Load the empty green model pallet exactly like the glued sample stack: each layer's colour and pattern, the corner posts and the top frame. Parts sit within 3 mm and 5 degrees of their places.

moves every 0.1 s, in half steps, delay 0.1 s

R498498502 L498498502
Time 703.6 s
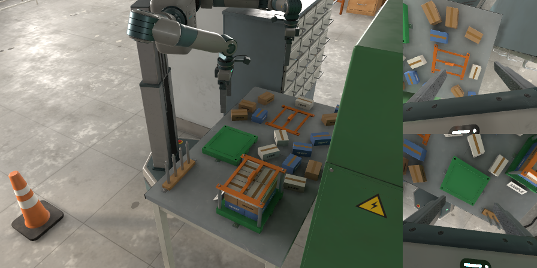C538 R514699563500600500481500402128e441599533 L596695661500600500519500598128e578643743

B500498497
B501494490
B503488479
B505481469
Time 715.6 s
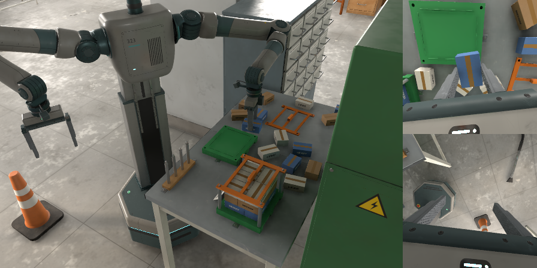C538 R352699488500600500411500455128e283599527 L542739575501600500539500592055e579654650

L362520502500522502500
L374528503500520502500
L398538503500516500500
L422544503500512500500
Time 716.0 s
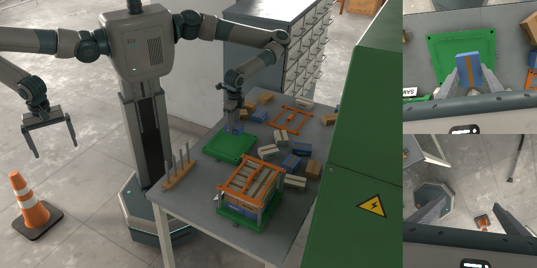C538 R352699488500600500411500455128e283599527 L521743574501600500549500587055e578662638

L452542503500508502500
L474534502
hold
hold
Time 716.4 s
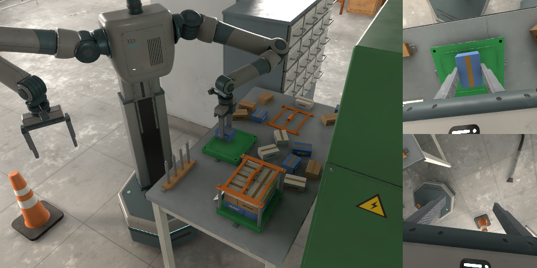C538 R352699488500600500411500455128e283599527 L513750574500600500553500585055e576669631

hold
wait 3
L500500504
hold
L502500504500500498500
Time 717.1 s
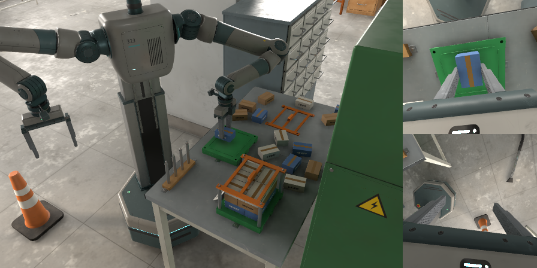C538 R352699488500600500411500455128e283599527 L513750574500600500553500585055e575670631

hold
L500498502
hold
hold
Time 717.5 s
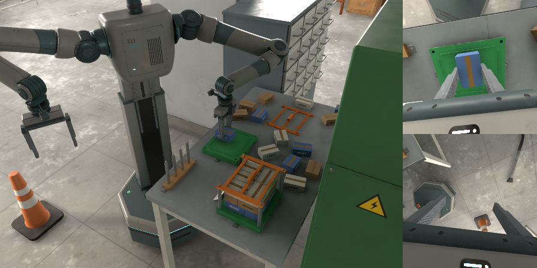C538 R352699488500600500411500455128e283599527 L513751574501600500553500585055e575670631

L500504500
L500510500
L500520500
L500524500
L500524500
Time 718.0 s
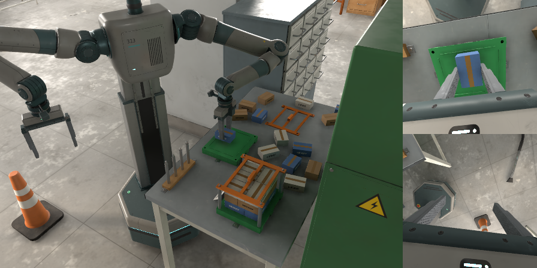C538 R352699488500600500411500455128e283599527 L513752574501600500553500585055e575671630

L500518500
hold
hold
hold
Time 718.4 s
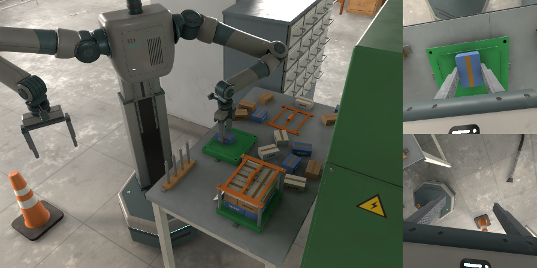C538 R352699488500600500411500455128e283599527 L513756574501600500553500585055e574673630

L500500502500500500511
hold
hold
hold
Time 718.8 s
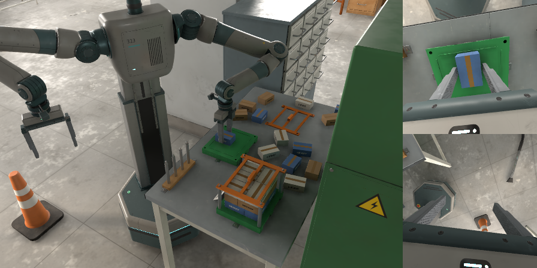C538 R352699488500600500411500455128e283599527 L513756574500600500553500585066e574673630

L500498504
L500488504e504488496
L500474504
L502454504
L506438510
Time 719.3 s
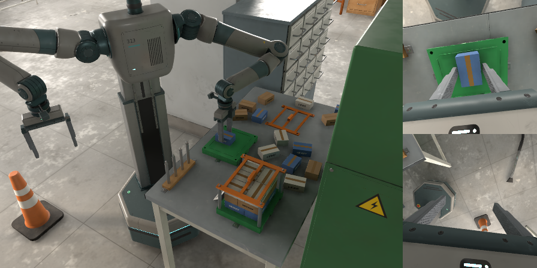C538 R352699488500600500411500455128e283599527 L513754574500600500553500585066e575672630

L524438528500500502500
L543446551502500504500
L567466577504500506500
L585482595504500508515
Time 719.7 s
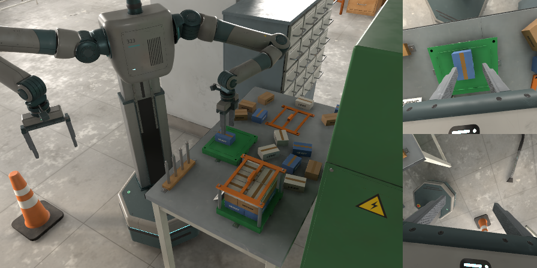C538 R352699488500600500411500455128e283599527 L517745579499600500553500585066e577665635

L595498607504500508500
L599506611504500508521
L601512611504500508500
L599512611506500508503
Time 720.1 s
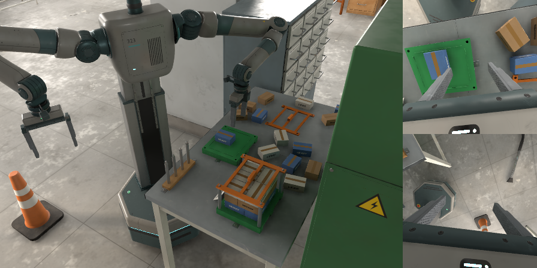C538 R352699489500600500411500455128e283599527 L531744595495600502553501585096e577653660

L601514611506500506500
L599512611506500506500
L597514609504498506500
L591514603504498506500
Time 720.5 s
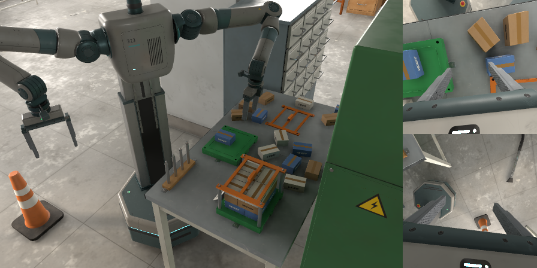C538 R352699488500600500411500455128e283599527 L547747613490599506553500585099e572641680

L579516589504498506500
L565518573504500504500
L545520551e490490522
L528520532
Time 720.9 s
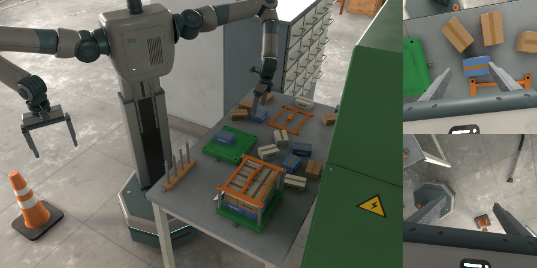C538 R352699489500600500411500455128e283599527 L559750626487599507552501585099e568633689

hold
L504506508
hold
hold
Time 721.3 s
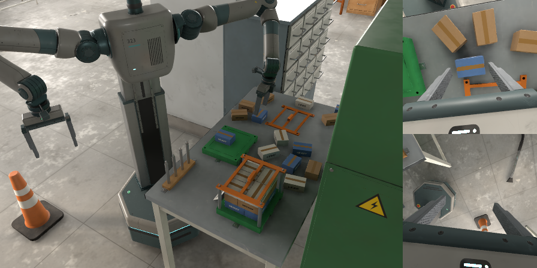C538 R352699488500600500411500455128e283599527 L561752629487599508553500585099e567633691

hold
L498510502
L498524502
L498538502
L498548502500498500500
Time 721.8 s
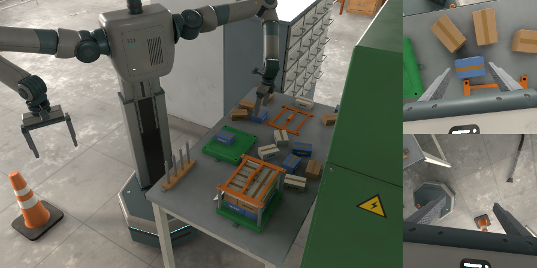C538 R352699488500600500411500455128e283599527 L561754629487599508553500585099e567633690

L500546502
L500542502
L498530502500500500500
L498518502
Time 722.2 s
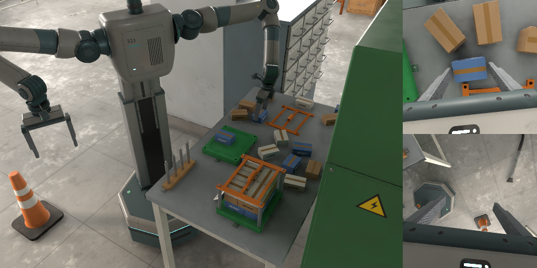C538 R352699488500600500411500455128e283599527 L561762629486599508552500586099e569637686

hold
hold
hold
L500500502500500500472
hold
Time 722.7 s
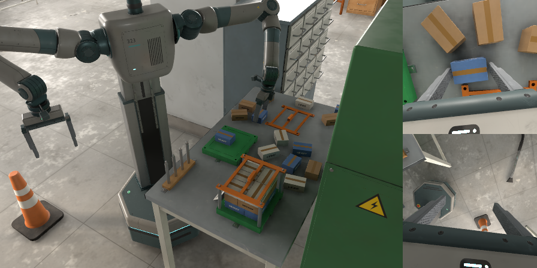C538 R352699488500600500411500455128e283599527 L561763629487599508552500585099e570638686

hold
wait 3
L498488500
L498474500
L492448492500496500500
